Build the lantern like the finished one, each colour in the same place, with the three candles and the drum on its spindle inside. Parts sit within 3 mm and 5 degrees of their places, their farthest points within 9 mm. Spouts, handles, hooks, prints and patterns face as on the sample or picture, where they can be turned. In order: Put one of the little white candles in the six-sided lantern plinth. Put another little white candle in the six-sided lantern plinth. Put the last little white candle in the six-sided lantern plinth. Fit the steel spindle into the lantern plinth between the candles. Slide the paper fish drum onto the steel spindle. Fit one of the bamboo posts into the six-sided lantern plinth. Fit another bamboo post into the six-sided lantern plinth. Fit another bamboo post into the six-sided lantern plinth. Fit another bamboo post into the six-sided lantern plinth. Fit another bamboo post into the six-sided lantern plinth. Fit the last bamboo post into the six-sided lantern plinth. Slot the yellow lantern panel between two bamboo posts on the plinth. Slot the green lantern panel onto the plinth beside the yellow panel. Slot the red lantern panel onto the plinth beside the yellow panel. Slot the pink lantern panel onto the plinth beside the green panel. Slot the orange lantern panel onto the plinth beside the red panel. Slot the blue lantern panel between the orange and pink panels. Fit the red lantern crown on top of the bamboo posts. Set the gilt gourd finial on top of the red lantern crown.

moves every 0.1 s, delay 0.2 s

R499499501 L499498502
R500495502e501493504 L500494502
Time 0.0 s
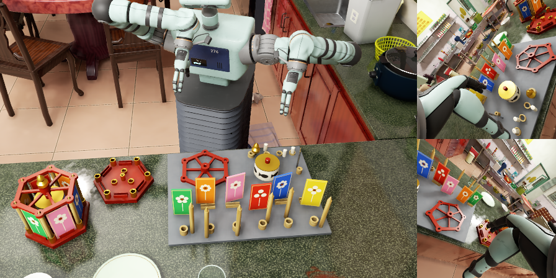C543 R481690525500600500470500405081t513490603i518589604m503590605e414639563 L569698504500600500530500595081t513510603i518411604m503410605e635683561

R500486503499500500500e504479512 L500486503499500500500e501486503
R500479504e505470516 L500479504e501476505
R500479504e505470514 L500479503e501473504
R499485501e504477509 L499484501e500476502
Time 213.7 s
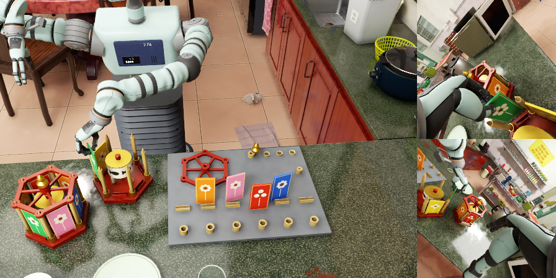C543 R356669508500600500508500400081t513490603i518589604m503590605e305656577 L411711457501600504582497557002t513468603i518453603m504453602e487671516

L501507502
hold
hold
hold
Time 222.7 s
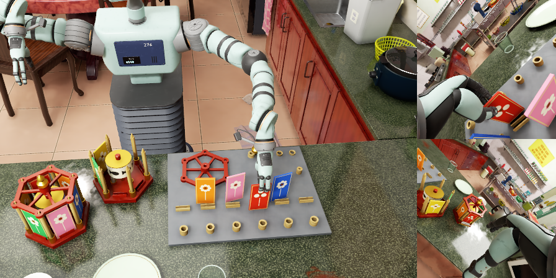C543 R357669508500600500508500400081t513490603i518589604m503590605e305656577 L543724436500600500488500599009t513471604i518449604m504449604e543675533

Lt501496499i500503499m500503499
Lt501496499
Lt501495498i500503499m500503499
hold
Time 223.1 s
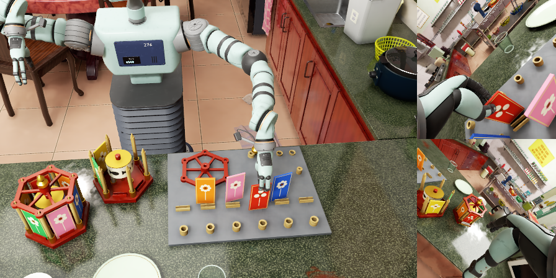C543 R357669508500600500508500400081t513490603i518589604m503590605e305656577 L543724436500600500488500599003t514467603i518451603m504452603e543675533

hold
L500487501t500496499m500502499
L500475502
L498463503
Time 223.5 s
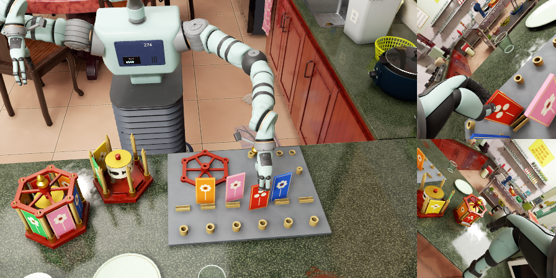C543 R357669508500600500508500400081t513490603i518589604m503590605e305656577 L543724436500600500488500599002t514466603i518451603m504453603e543674533

L495454504
L489450506e496476501
L483451508e496475502
L477455512
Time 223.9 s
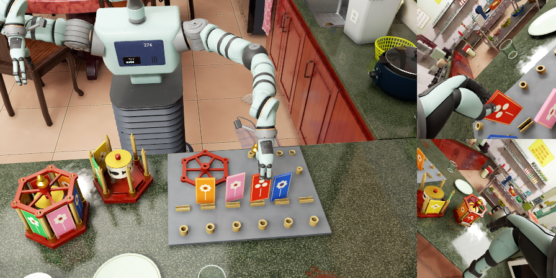C543 R357669508500600500508500400081t513490603i518589604m503590605e305656577 L541704437500600500488500599002t514466603i518451603m504453603e543665534

L471461515500501500500
L465467517
L460472518500501500500
L458478519500502500500
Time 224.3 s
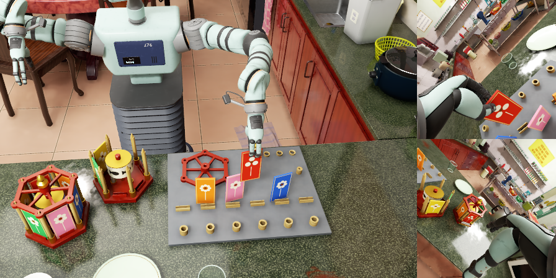C543 R357669508500600500508500400081t513490603i518589604m503590605e305657577 L528687443500600499489501599002t514466603i518451603m504453603e544656538

L456483520
L454488521501502501500
L453492522501502501500e492487499
L453495522500502501500e490487497
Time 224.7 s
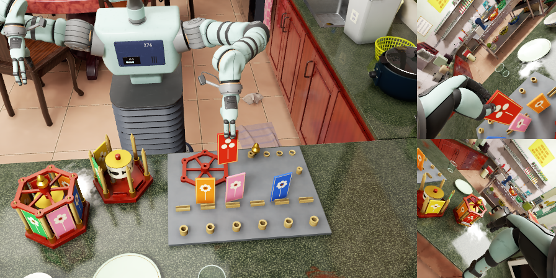C543 R357669508500600500508500400081t513490603i518589604m503590605e305656577 L509680452500600499491501600002t514466603i518451603m504453603e543650539

L454496521500502501500
L454498521501502501500
L453499521501503500500
L454499521
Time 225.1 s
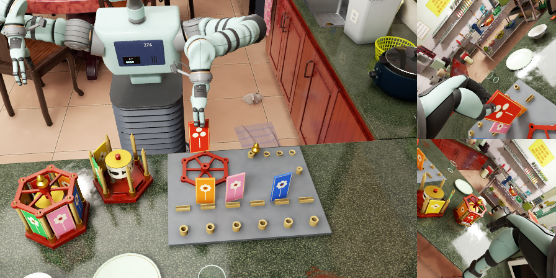C543 R357669508500600500508500400081t513490603i518589604m503590605e305656577 L488678461500600499494501600002t514466603i518451603m504453603e538645538

L454499522500502501500
L453499522500502501500
L454499522500502500500
L454499521500502500500
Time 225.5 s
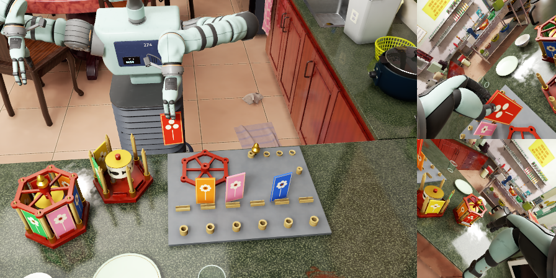C543 R356669508500600500508500400081t513490603i518589604m503590605e305656577 L469679469500600499497501600002t514466603i518451603m504453603e529640535

L454500521500502501500
L454500522500502501500
L455500522500502501500
L457501521500502501500
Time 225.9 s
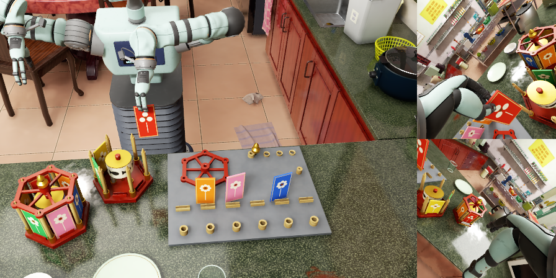C543 R356669508500600500508500400081t513490603i518589604m503590605e305656577 L448679478500600499500501600002t514466603i518451603m504453603e516635531

L460503519
L470505514500501500500
L482507509
L493504505
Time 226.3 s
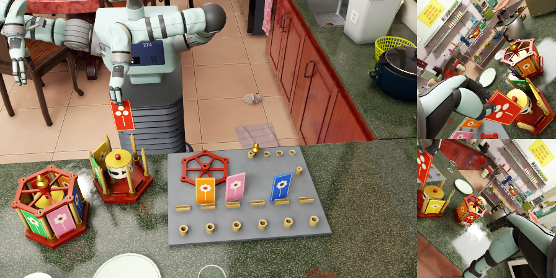C543 R356669508500600500508500400081t513490603i518589604m503590605e305656577 L428681487500600499502501600002t514466603i518451603m504453603e502632530

hold
hold
hold
hold
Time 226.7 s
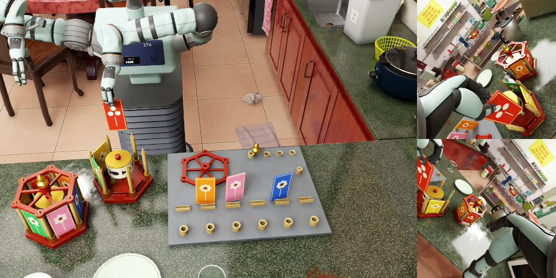C543 R357669508500600500508500400081t513490603i518589604m503590605e305656577 L426683488500600499502501600002t514466603i518451603m504453603e500632529

hold
hold
hold
L502498501
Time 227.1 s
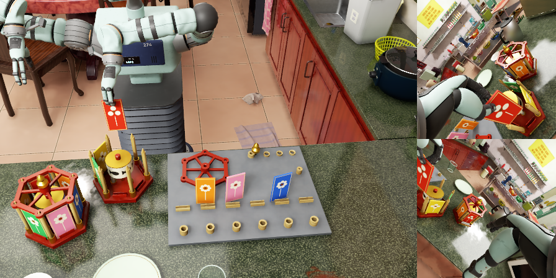C543 R356669508500600500508500400081t513490603i518589604m503590605e305656577 L426683488500600499502501600002t514466603i518451603m504453603e500632529

hold
hold
L503509501501501501500
L504520501501502502500
L503528500
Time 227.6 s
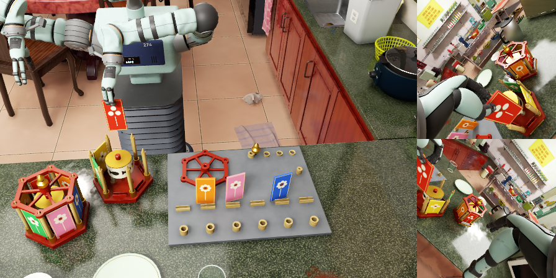C543 R356669508500600500508500400081t513490603i518589604m503590605e305656577 L426684488499600500503500600002t514466603i518451603m504453603e501633529

L502532499
L501534498
L500535498
L501534499
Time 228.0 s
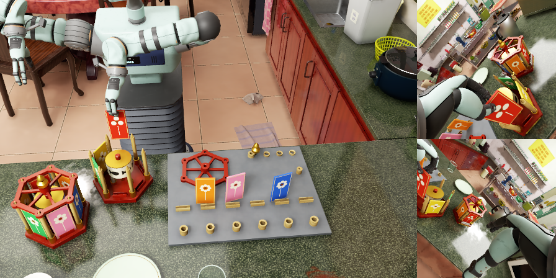C543 R357669508500600500508500400081t513490603i518589604m503590605e305656577 L427697487498600500504500600002t514466603i518451603m504453603e501640525

L502533499500500501500
L501527500
L501520500
L501510501500500500500
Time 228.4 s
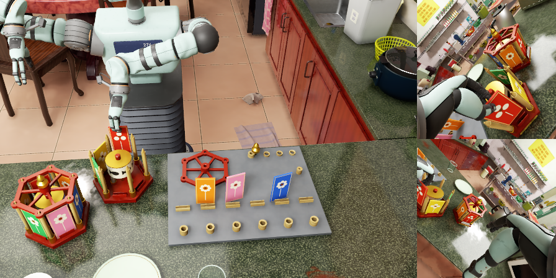C543 R356669508500600500508500400081t513490603i518589604m503590605e305656577 L427714486498600501504499600002t514466603i518451603m504453603e500648521

hold
hold
hold
L501498501500501500500
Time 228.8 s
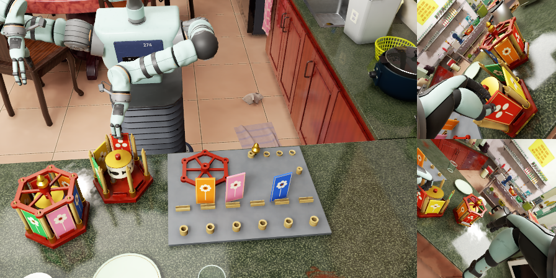C543 R356669508500600500508500400081t513490603i518589604m503590605e305656577 L427717486498600501504499600002t514466603i518451603m504453603e500650520

L501499501500502500500
L500499501500502500500
hold
L501500502500501500500
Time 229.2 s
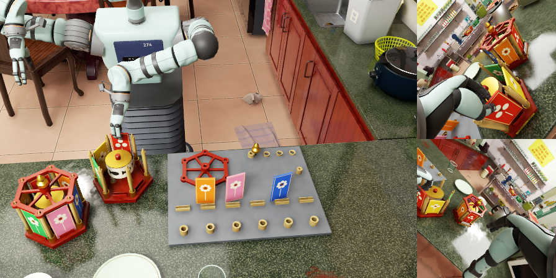C543 R356669508500600500508500400081t513490603i518589604m503590605e305656577 L427717486498600501506499600002t514466603i518451603m504453603e501650520

L501503502
L501506501
L501509501
L501510501
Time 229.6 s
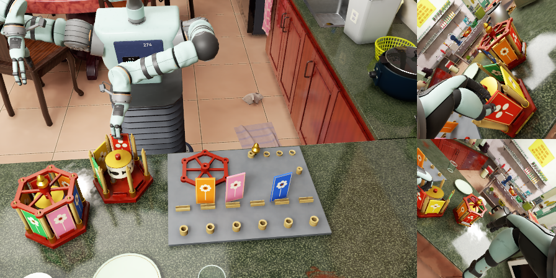C543 R356669508500600500508500400081t513490603i518589604m503590605e305656577 L427718486498600501507499600002t514466603i518451603m504453603e501652519

L501510501
L501505501
hold
hold
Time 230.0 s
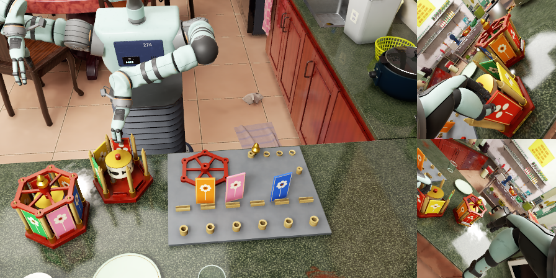C543 R356669508500600500508500400081t513490603i518589604m503590605e305656577 L427723486498600501507499600002t514466603i518452603m504453603e500654519

hold
hold
Lt500502500i500499500m500499500
hold
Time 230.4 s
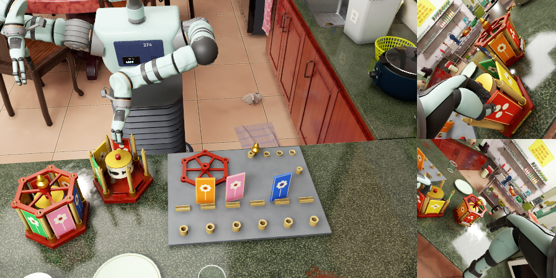C543 R356669508500600500508500400081t513490603i518589604m503590605e305656577 L427723486498600501507499600002t514466603i518452603m504453603e500654519

Lt501502500
Lt501502500i500499500m500499500
Lt500503500
Lt499504501m500499500
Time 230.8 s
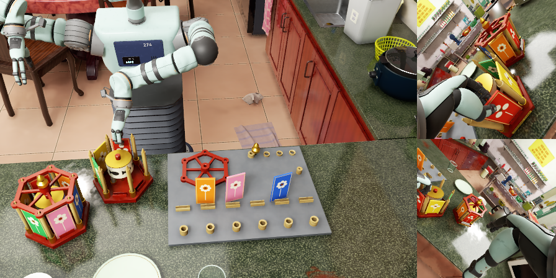C543 R356669508500600500508500400081t513490603i518589604m503590605e305656577 L427723486498600501507499600005t514469603i518450603m504452603e500654518

Lt498504501i500499500m500499500
Lt498504501i500497501m500498501
Lt499504501m500498501
Lt499504501i500497501m500497501
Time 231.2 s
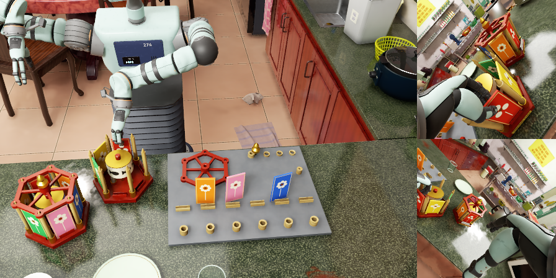C543 R356669508500600500508500400081t513490603i518589604m503590605e305656577 L427723486498600501507499600010t513472604i518450603m503451603e500654518

Lt499504501i500497501
Lt499503500m500498501
Li500497501m500498501
Lt500502500
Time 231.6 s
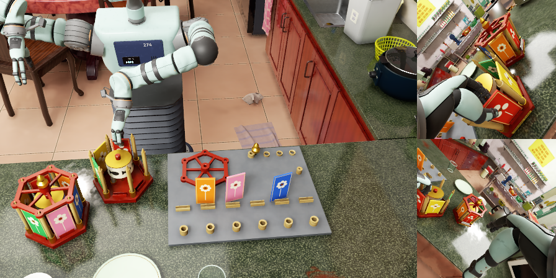C543 R356669508500600500508500400081t513490603i518589604m503590605e305656577 L427723486498600501507499600018t512477605i518445605m503448604e500654519

Lm500498500
Lt500501500i500499500
Li500499500m500498500
hold
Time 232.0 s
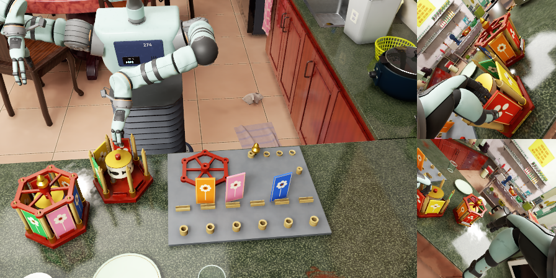C543 R356669508500600500508500400081t513490603i518589604m503590605e305656577 L427723486498600501507499600022t512479605i518443605m503446605e500654519

Li500499500m500498501
Li500499500
Li500499500m500498500
Li500498500
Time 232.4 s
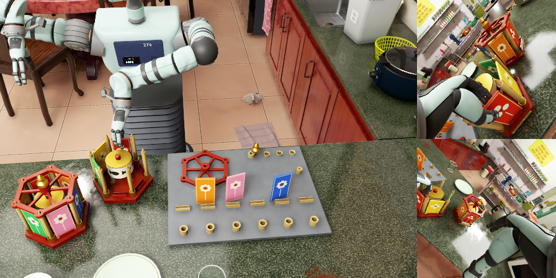C543 R356669508500600500508500400081t513490603i518589604m503590605e305656577 L427723486498600501507499600023t512479605i518442605m503444605e500654519

L501497501t501501500i500499500m500498500
L501489501
L502480501
L505474500
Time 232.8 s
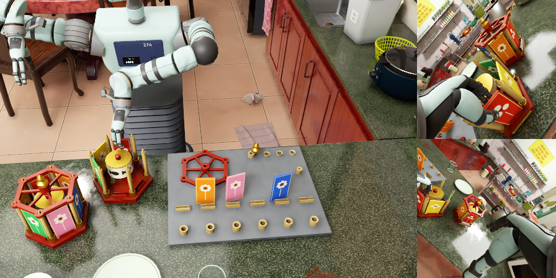C543 R356669508500600500508500400081t513490603i518589604m503590605e305656577 L427720486498600501507499600026t512480605i518441605m503442605e500653519

L510473498500499500500
L524475492500498500500
L537480486500496500500
L545486483500495500500
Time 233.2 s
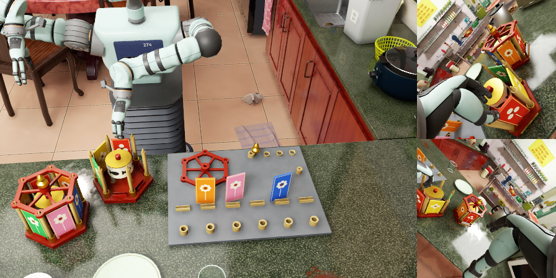C543 R356669508500600500508500400081t513490603i518589604m503590605e305656577 L434710483498600501505499600026t513480605i518441605m503441605e506647522

L547490482500495500500
L548493482500495499500
L548495482500494499500
L547497482499494499500
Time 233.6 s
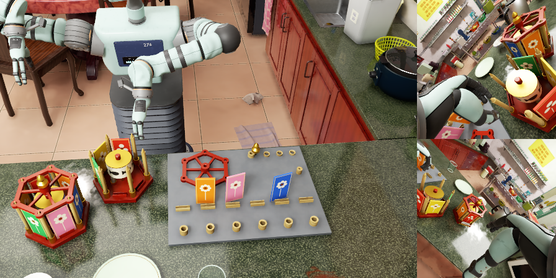C543 R357669508500600500508500400081t513490603i518589604m503590605e305656577 L455706474498600501497499600026t513480605i518441605m503441605e522648526

L548499482499494499500
L548499482500494500500
L548499482500493500500e519505511
L548500482500493499500e516504510
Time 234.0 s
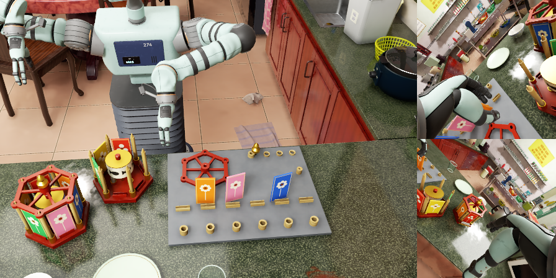C543 R356669508500600500508500400081t513490603i518589604m503590605e305656577 L473706467498600500489499599026t513480605i518441605m503441605e534651532

L548500482500494499500
L548501482499494499500
L547504482499494499500
L547505481499494499500
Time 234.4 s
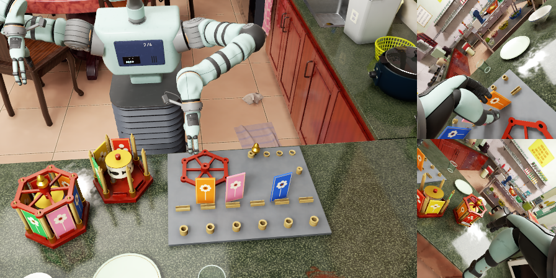C543 R356669508500600500508500400081t513490603i518589604m503590605e305656577 L495707458499600500479499598026t513480605i518441605m503441605e541653536

L547506482500495499500
L545510483500495500500
L541515485499496500500
L530519489499497499500
